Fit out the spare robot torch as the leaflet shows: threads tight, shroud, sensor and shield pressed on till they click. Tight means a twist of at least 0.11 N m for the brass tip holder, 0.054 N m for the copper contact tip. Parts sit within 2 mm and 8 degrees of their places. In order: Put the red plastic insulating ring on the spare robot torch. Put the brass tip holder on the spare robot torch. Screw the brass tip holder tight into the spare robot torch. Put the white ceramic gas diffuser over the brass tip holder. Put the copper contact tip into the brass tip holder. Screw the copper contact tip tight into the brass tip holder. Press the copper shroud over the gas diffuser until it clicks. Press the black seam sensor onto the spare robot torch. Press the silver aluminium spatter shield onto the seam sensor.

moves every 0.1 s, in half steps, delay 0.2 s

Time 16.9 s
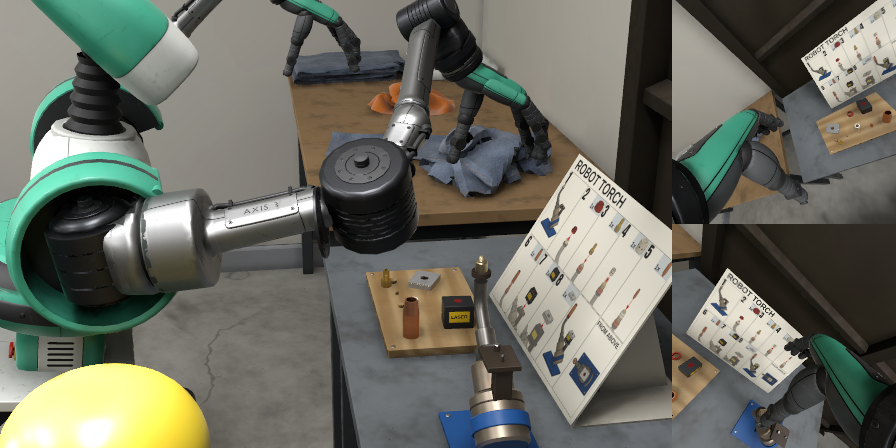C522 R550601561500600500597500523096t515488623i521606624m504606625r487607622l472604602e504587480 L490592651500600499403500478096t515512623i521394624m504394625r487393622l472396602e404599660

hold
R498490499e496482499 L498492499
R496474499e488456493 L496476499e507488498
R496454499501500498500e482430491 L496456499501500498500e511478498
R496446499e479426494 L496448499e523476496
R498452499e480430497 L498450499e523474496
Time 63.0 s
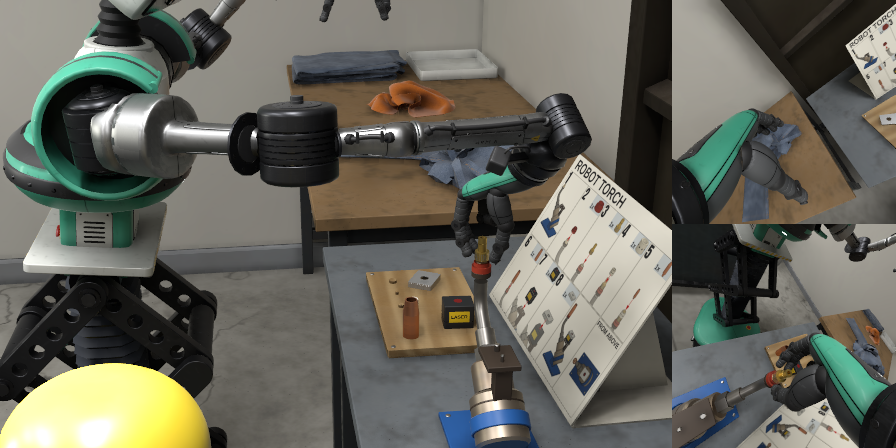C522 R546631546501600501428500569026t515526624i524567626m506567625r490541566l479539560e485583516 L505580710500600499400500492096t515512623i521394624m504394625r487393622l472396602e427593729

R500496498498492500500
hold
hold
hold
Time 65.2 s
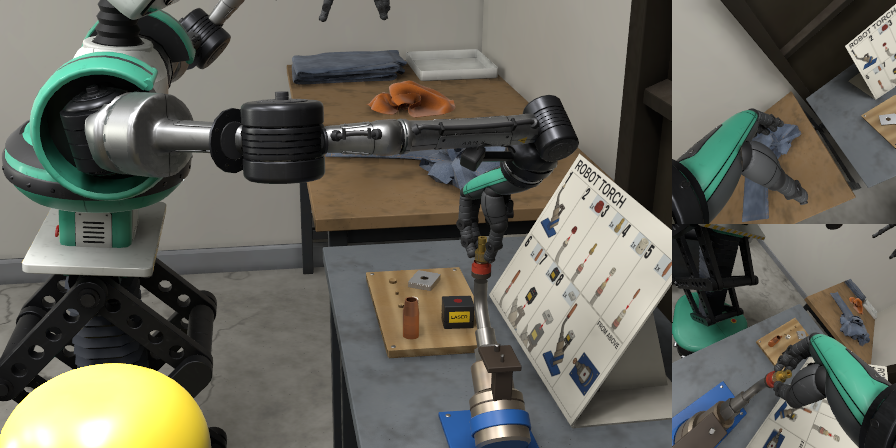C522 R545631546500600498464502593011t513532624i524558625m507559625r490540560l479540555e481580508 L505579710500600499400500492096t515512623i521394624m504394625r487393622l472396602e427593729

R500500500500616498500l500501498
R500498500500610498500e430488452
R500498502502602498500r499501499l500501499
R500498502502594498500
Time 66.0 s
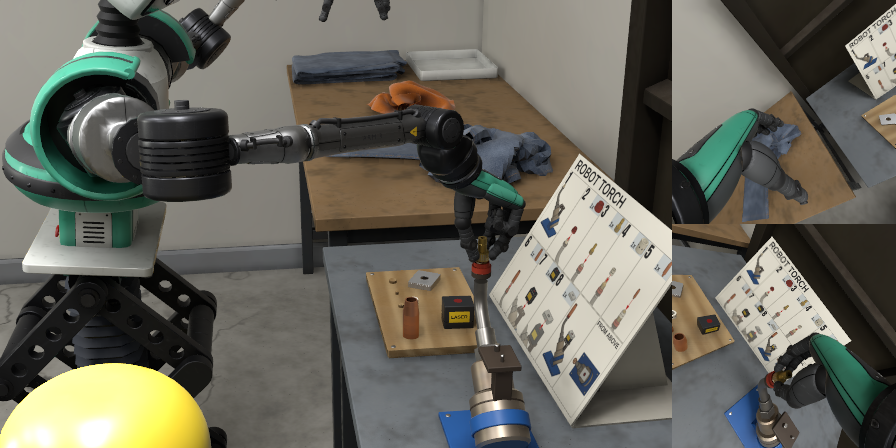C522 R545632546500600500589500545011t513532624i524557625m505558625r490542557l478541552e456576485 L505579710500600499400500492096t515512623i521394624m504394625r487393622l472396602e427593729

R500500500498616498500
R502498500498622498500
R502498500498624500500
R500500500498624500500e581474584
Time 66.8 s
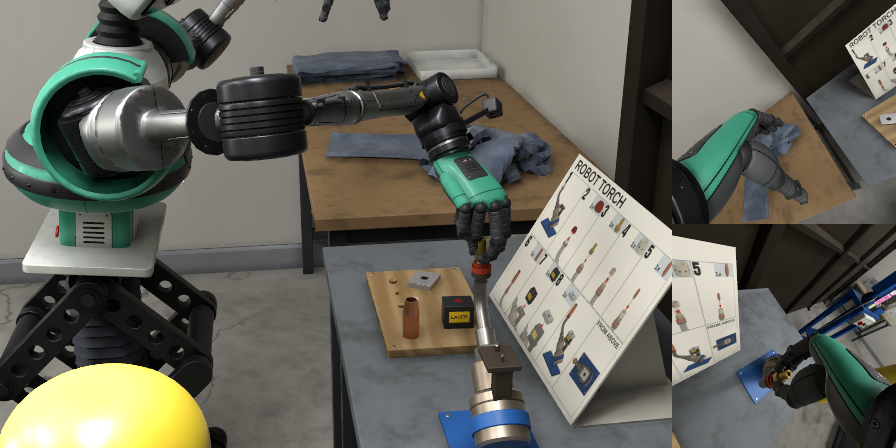C522 R545632545501600501545500411011t514532623i524558625m505558625r490543556l478542551e475572503 L505579710500600499400500492096t515512623i521394624m504394625r487393622l472396602e427593729

R498498500498618502500e542484594
R498498500498582502500
hold
R498498500500508502500t503510498i498494498
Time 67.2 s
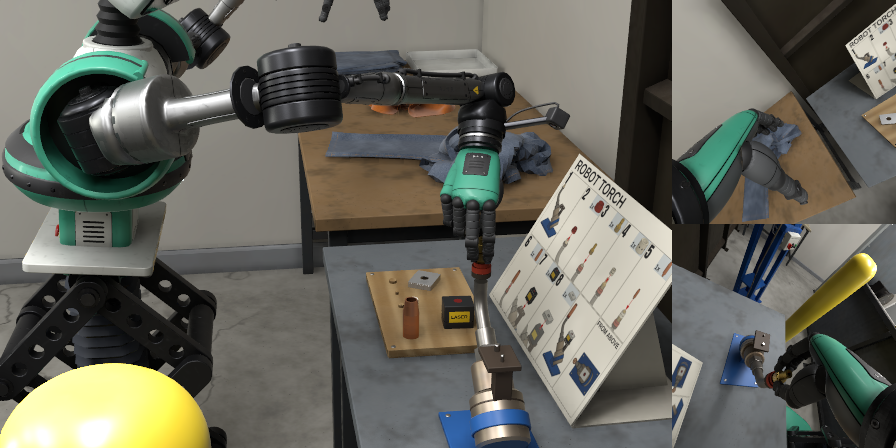C522 R545632545501600500465500406011t515532623i524558625m505558625r490543556l478542551e485569521 L505580711500600499400500492096t515512623i521394624m504394625r487393622l472396602e427593729

hold
hold
hold
Rt502508498i499494498m501497499
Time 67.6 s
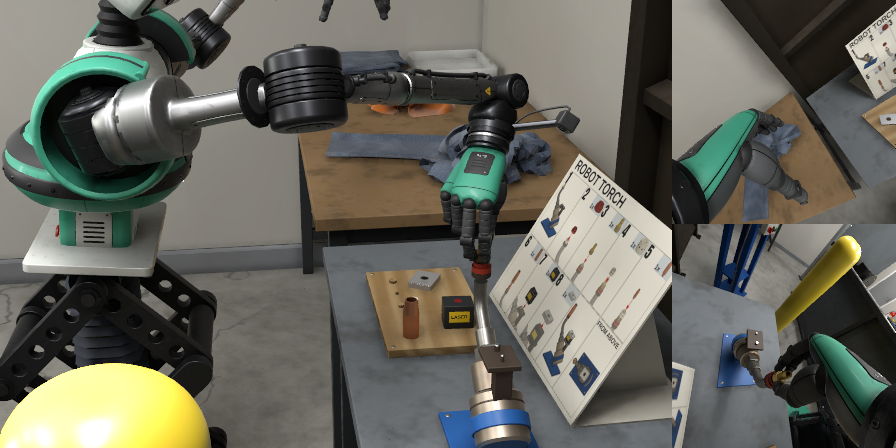C522 R545632545500600499458500409011t515532624i523558625m505558625r490543556l478542551e487570524 L505579710500600499400500492096t515512623i521394624m504394625r487393622l472396602e427593729

hold
R498498500
R498498500
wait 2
R498498500500498500500t501505499i499497499m500498499
R498498500500496500500t500501500i500499500m500499500
R498498500500494500500t500499500i500501500m500501500
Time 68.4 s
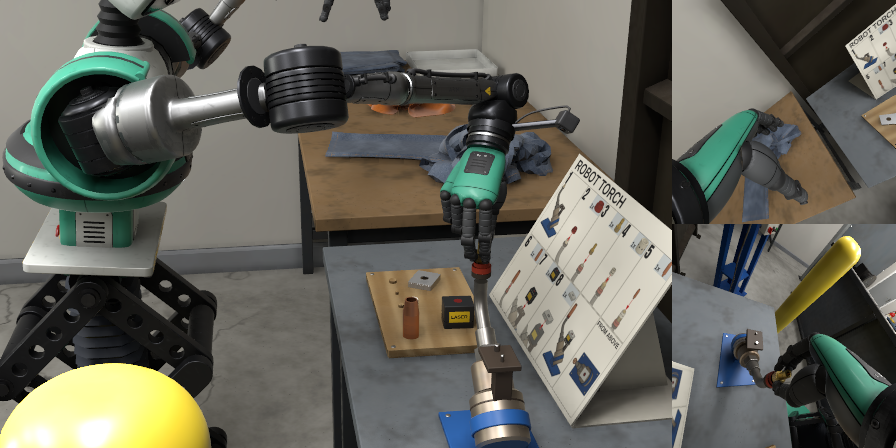C522 R545631546500600499458499409011t515532624i524558625m506559625r490543556l478542551e487570524 L505580710500600499400500492096t515512623i521394624m504394625r487393622l472396602e427593729

R498498500500486500500t500499500i500502500m500502500
R500498500500450500500t500498500i500502500m500503500
R500498500502410500500t500497500i500502500m500503500e468472447
R500498500502384500500t500495500i500507500m500507500r500498502l500499501
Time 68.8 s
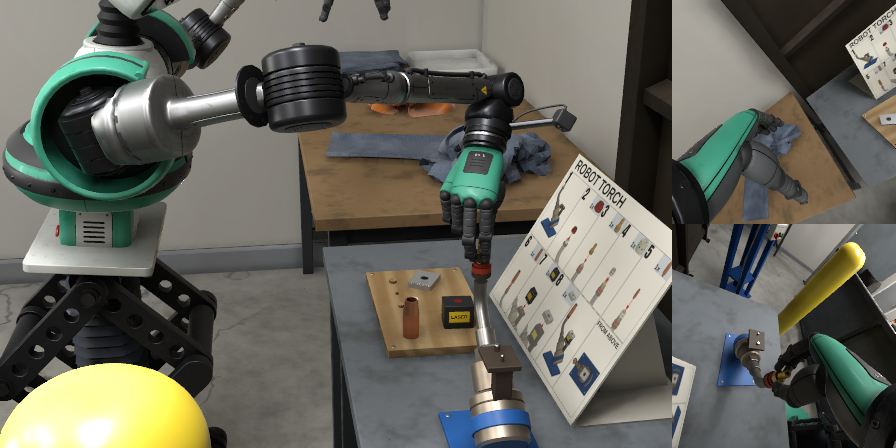C522 R545631546500600499466499406015t515530624i524561626m506561625r490543556l478542551e486569523 L505580710500600499400500492096t515512623i521394624m504394625r487393622l472396602e427593729

R500498498500380500500t500497500i500506500m500505500r500498506l501498505
R500500498500380502500r500500505l501497505e439492416
R500500500500380502500m500501500r500500503l501498505
R500500502502378502500r500500502l500500503
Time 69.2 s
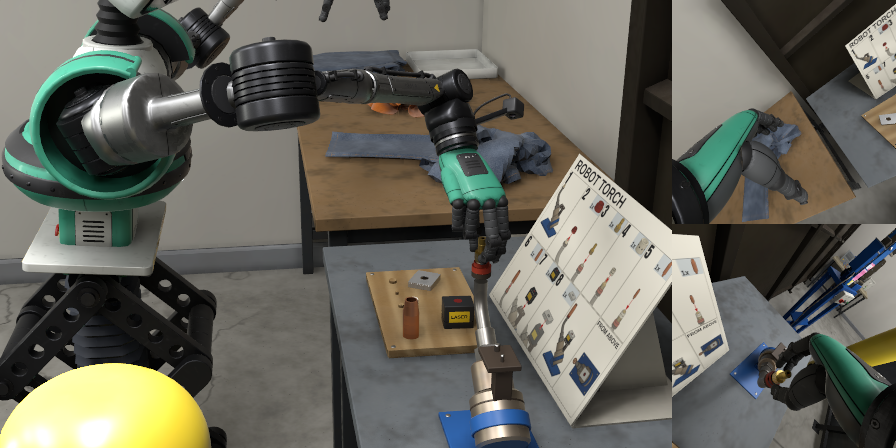C522 R545631546500600499542499409026t515526624i524567626m506567625r490541560l478541554e479565510 L505579710500600499400500492096t515512623i521394624m504394625r487393622l472396602e427593729

R500500500502380500500r500500502l500500503e423532415
R500500498502384500500r500500502
R500500498502388500500r500500502
R500500498504396501500r500500502l500500501
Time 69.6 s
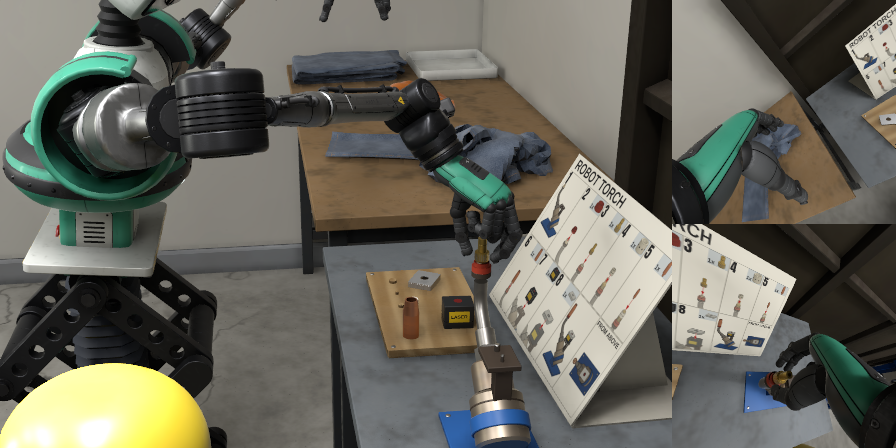C522 R545631546499600499596501471026t515526624i524567626m506567625r490541563l478539558e465568494 L505579710500600499400500492096t515512623i521394624m504394625r487393622l472396602e427593729

R502500498504402501500e474524479
R504500497504406501500r500499501
R504498497504408499500r500499501
R502500498504408501500l501500500e522536508 Le500502500
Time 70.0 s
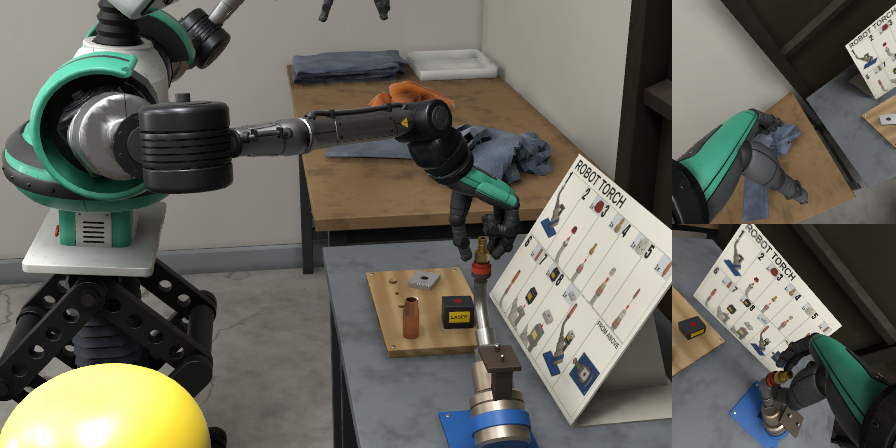C522 R545631546499600498591501542026t515526624i524567626m506567625r490541565l478539559e456574486 L505579710500600499400500492096t515512623i521394624m504394625r487393622l472396602e427593729

R502500498502402502500e541544521
R502502498503390504500
R502500502503382504500
R501500504502378502500
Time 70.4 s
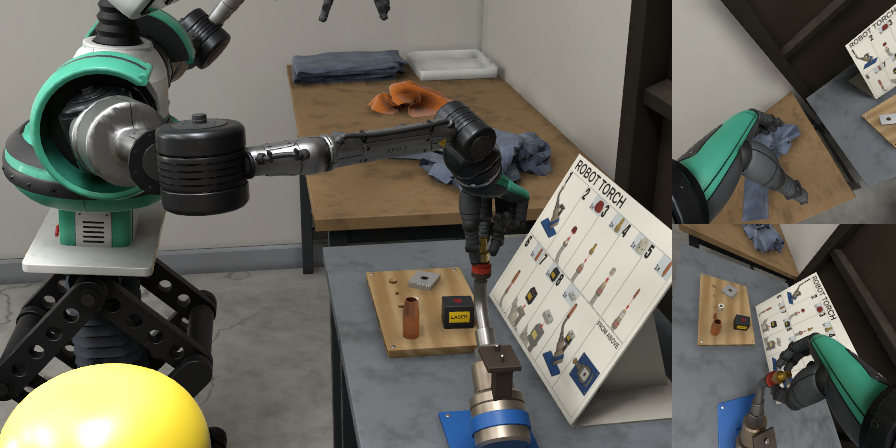C522 R545631546500600498554502584026t515526624i524567626m506567625r490540566l479539559e460580487 L505579710500600499400500492096t515512623i521394624m504394625r487393622l472396602e427593729

R499500504502378502500e588506591
R498500502503378504500
R498498500501390504500e576494610
R498496500500406502500
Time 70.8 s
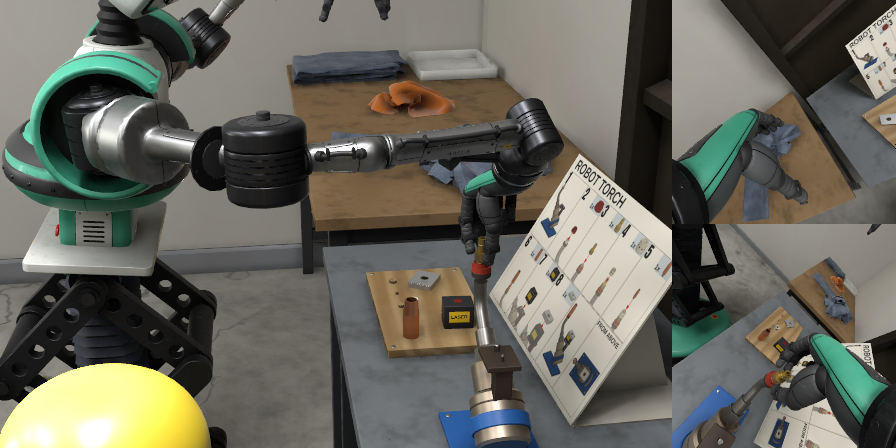C522 R545631546501600500464501593026t515526624i524567626m506567625r490540566l479539559e476584501 L505579710500600499400500492096t515512623i521394624m504394625r487393622l472396602e427593729

R498496500498418502500
R498500500498436502500e530490572
R498500500498466502500
hold
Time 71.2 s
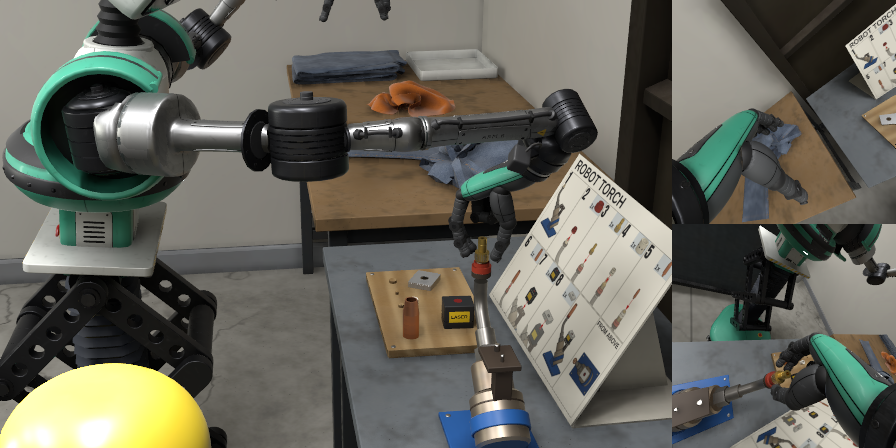C522 R545631546500600501415499553026t515526624i524567626m506567625r490540566l479539559e487583519 L505579710500600499400500492096t515512623i521394624m504394625r487393622l472396602e427593729

hold
R500500500498500500500
hold
hold
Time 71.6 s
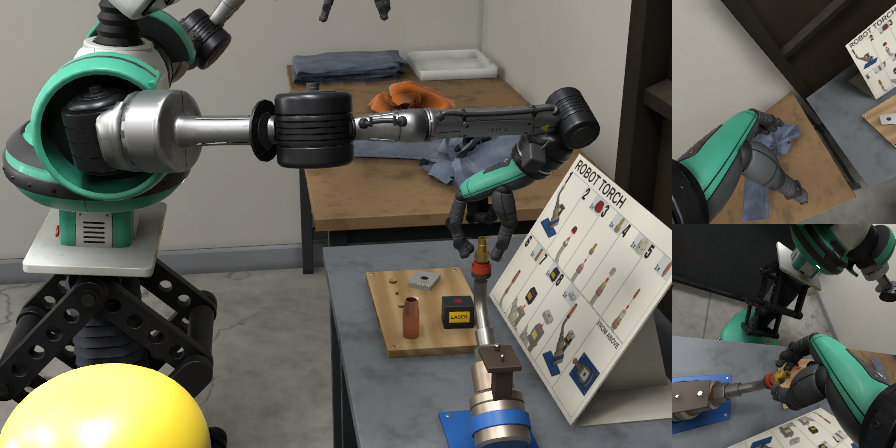C522 R545631546499600500411499545026t515526624i524567626m506567625r490540566l479539559e489582524 L505579710500600499400500492096t515512623i521394624m504394625r487393622l472396602e427593729

hold
hold
R500498498
R502500498
hold
